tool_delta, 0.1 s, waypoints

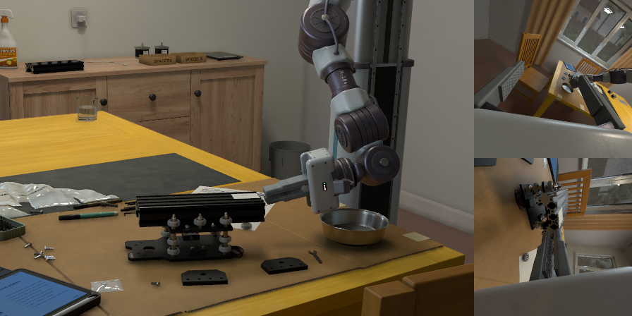R 59 434 1373, -95 23 -22, -19 -96 -20, 6. L 779 162 1497, -71 7 -70, -69 -23 68, 104. Camera 521, 1 26 97, 100 -3 0

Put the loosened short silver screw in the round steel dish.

R500495480504504538498 L500500500
